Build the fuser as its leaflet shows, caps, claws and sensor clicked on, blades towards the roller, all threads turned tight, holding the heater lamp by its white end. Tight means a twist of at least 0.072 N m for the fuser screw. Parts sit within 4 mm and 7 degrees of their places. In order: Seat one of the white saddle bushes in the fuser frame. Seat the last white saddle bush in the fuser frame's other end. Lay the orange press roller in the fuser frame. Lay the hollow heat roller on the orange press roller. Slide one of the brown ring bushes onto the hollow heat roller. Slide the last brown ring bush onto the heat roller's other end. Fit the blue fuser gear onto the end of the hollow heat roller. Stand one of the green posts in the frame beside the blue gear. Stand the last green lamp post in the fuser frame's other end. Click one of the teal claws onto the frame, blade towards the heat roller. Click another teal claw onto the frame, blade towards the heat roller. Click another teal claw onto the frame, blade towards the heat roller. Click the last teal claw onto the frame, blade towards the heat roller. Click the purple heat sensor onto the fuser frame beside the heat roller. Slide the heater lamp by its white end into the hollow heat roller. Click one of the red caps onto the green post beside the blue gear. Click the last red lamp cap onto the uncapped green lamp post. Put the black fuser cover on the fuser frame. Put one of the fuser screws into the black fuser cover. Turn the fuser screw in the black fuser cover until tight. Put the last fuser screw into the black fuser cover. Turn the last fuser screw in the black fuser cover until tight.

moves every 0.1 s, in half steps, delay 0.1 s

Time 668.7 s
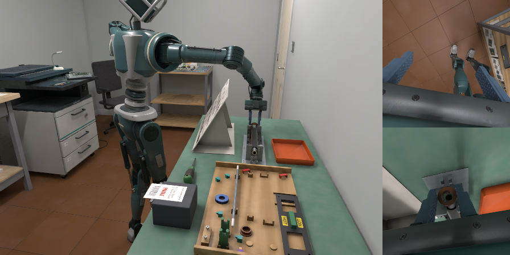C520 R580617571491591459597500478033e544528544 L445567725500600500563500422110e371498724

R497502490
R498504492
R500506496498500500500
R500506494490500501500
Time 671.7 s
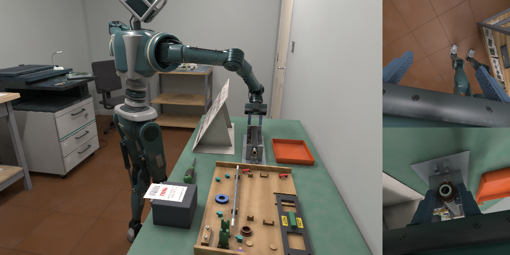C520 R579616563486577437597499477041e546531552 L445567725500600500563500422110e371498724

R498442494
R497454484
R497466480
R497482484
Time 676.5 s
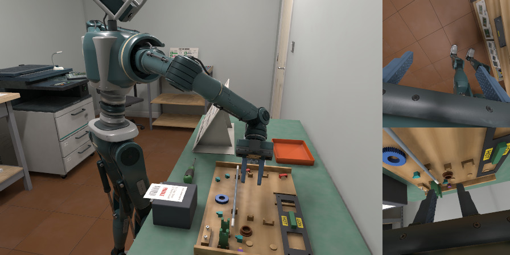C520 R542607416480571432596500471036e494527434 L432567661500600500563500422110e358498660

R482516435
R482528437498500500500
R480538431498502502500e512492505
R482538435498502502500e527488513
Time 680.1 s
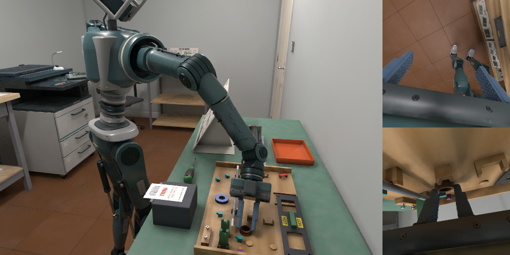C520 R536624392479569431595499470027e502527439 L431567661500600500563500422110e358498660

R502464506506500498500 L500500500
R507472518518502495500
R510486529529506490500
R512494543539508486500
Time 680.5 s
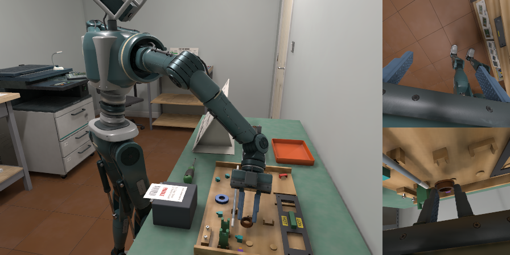C520 R536618394480573435595499469027e494525434 L432567661500600500563500422110e358498659

R515496547545508485500
R514496543541506488500
R512496533531506488500
R509498526524506491500
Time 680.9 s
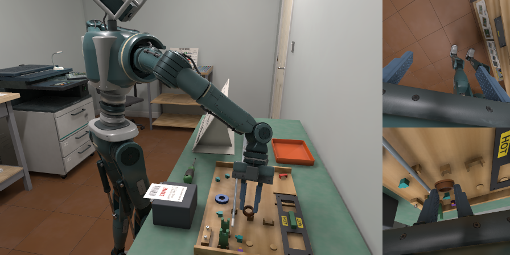C520 R539617402485591460593500464027e486524431 L431567661500600500563500422110e358498659

R507500522520504493500
R507500520520502493500
R507500520520504493500
R509504524522504491500
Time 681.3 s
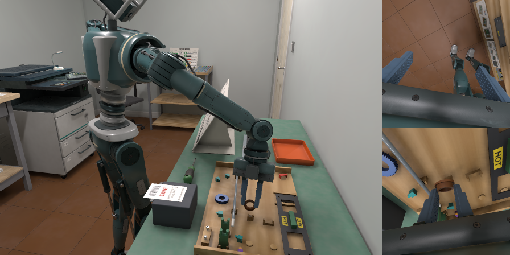C520 R540617407490596476592500462027e482525429 L432567661500600500563500422110e358498659

R512506527525504489500e482518495
R510508528525506489500
R508508530527506488500
R514510541535506482500
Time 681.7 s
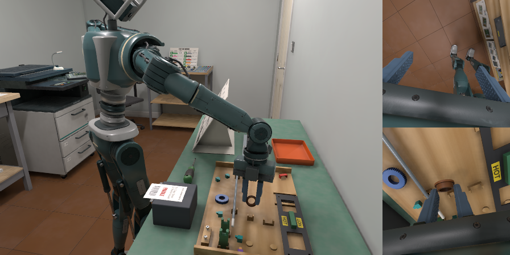C520 R542618413497600493591500458027e479528428 L432566661500600500563500422110e358498660

R521512551547508477500
R523514557553510475500e470558500
R523512557553510473500e466568504
R519508551545508475500
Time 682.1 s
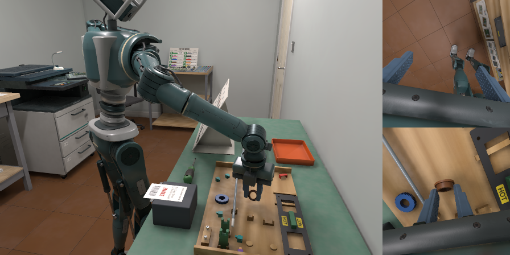C520 R546621423512597523588500453027e474535428 L432567661500600500563500422110e358498660

R514504541535508480500 L500500500
R512504531527506484500
R512504527525504487500
R514506531531506482500
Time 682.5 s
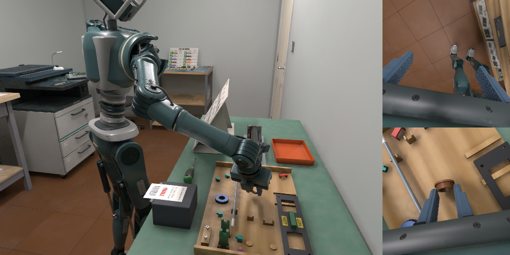C520 R549622432528584547586500448027e469546429 L432567661500600500563500422110e358498660

R516506539535508478500
R514506535533508480500
R512504527525504485500
R507506514514502491500
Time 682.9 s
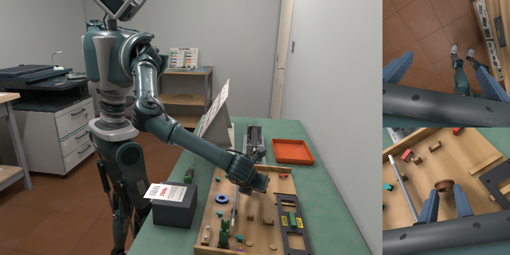C520 R552624439541566562583501444027e467557433 L432567661500600500563500422110e358498660

R502508506
R498510500
R498512500500500500519
hold
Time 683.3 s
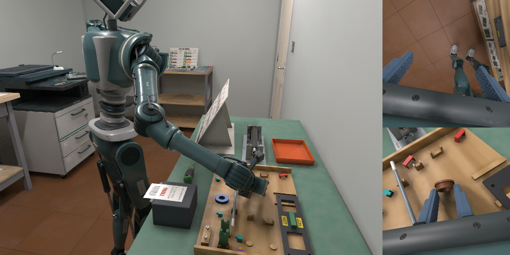C520 R553625441544561566583501444027e467561435 L432567661500600500563500422110e358498660

R500504498
hold
hold
hold
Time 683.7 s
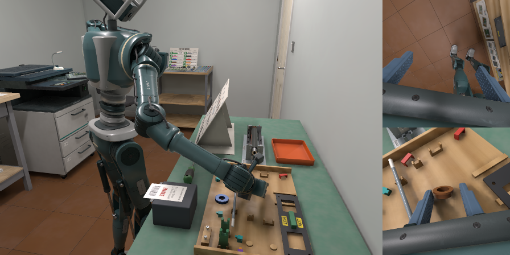C520 R553626441544561566583501444046e468561435 L432567661500600500563500422110e358498659

hold
hold
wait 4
R494496500494500502500
R488494503490500505460
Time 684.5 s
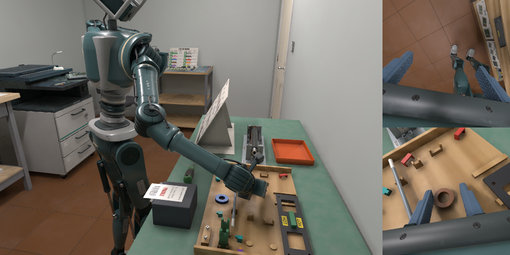C520 R553626441544561566583501444046e468561435 L432567661500600500563500422110e358498659

R490496503492500504460
R496498500498500502460
R500500500500500500466
hold
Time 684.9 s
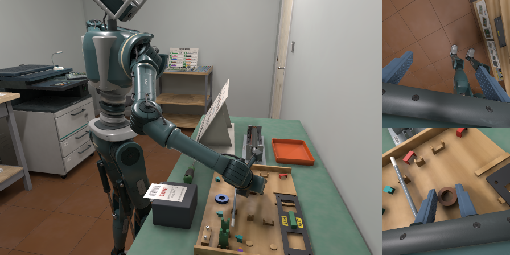C520 R551625441543565563583500444033e465559433 L432567661500600500563500422110e358498660

R500500500
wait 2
R500490502
R500482502500502502500
R502482506505508510500
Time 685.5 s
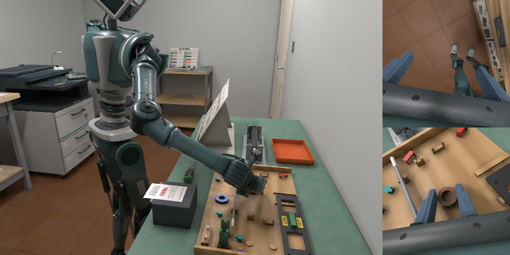C520 R551625441543565563583500444033e465558433 L432567661500600500563500422110e358498659

R503484514509516520500
R505484524512524529500
R506482528514530535500e501472488
R505484526514528533500e505474490
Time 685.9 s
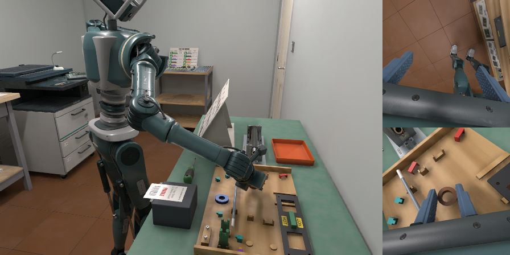C520 R552621444541567562575514435033e464554431 L432567661500600500563500422110e358498659

R503488522512524529500e508476492
R503492518507520524500
R505494516507518520500
R503496514507518518500
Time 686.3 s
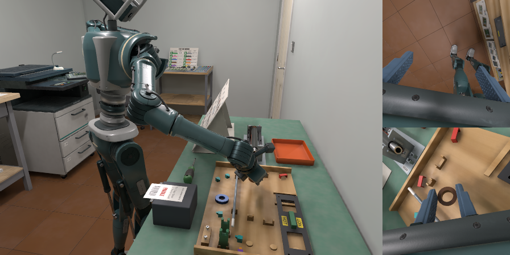C520 R553618448537570560557534425033e466549429 L432566661500600500563500422110e358498659

R503498514507518520500
R505496518507522524500
R505496524510528529500
R508494534512542539500
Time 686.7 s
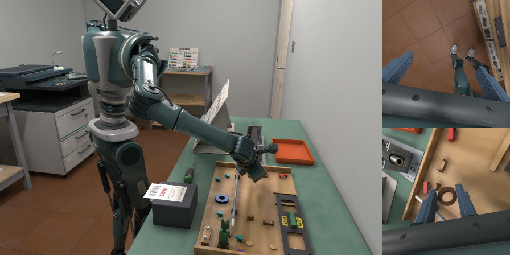C520 R554618452535573559540545420033e468544428 L432567661500600500563500422110e358498659

R508494542515552549500
R509492548515560557500e544448502
R511492547515564559500
R511492547515566557500
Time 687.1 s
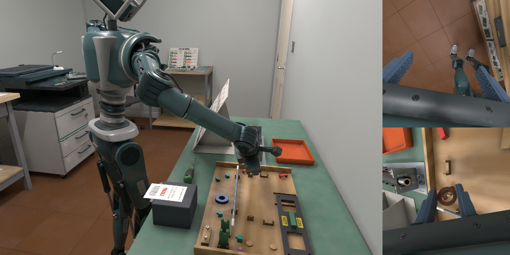C520 R556616460530578555494559419033e475535428 L432567661500600500563500422110e358498659

R511492549513568557500
R511490549511570555500
R511492549509570556500e545472517
R509492550509570554500e539484518
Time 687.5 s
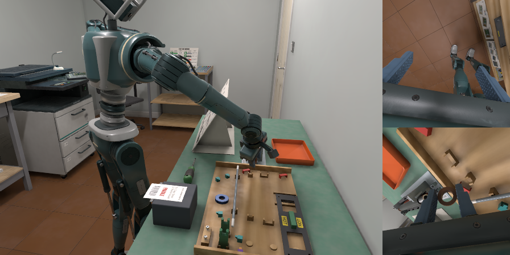C520 R559614470523584549436551443033e486525431 L432567661500600500563500422110e358498660

R511490547507572550500
R510492543505568546500
R508492540502560542500
R506494534502550534500
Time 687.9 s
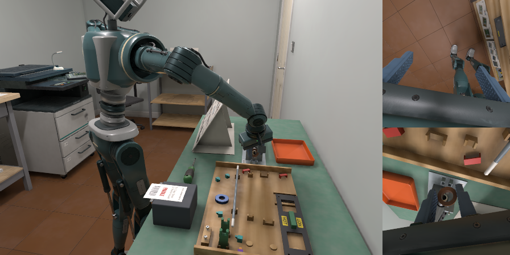C520 R561613480516588544404524487033e494522435 L432567661500600500563500422110e358498660

R505496526501542526500
R505502518501530520500
R503512512501520514500
R500526506
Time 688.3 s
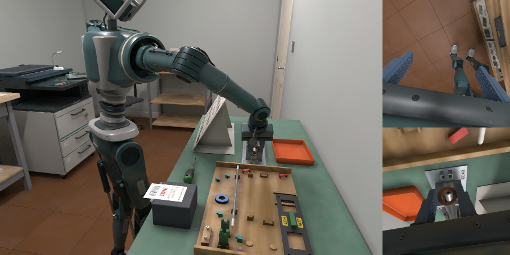C520 R562612486511591541402504517033e499522437 L432567661500600500563500422110e358498660

R500532502500504502500
R500524500
hold
hold
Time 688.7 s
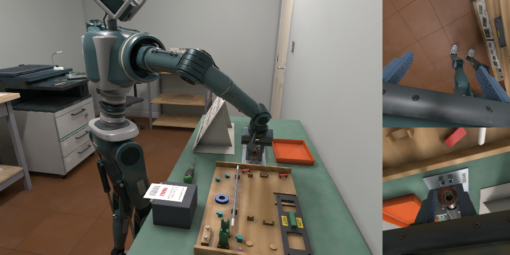C520 R562617487509591541402500522033e502523439 L432567661500600500563500422110e358498659

hold
R502500506
R503502512498500500500
R503504514
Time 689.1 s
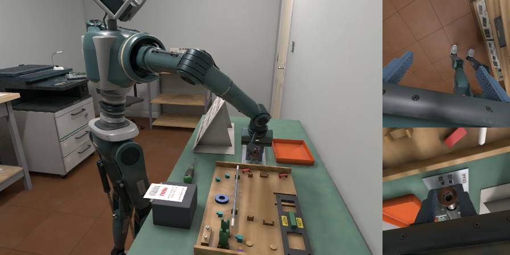C520 R563617488510591541402501522033e502523439 L432567661500600500563500422110e358498660

R503502512
R502502508
R500506506502500500500
R500506506508500500500
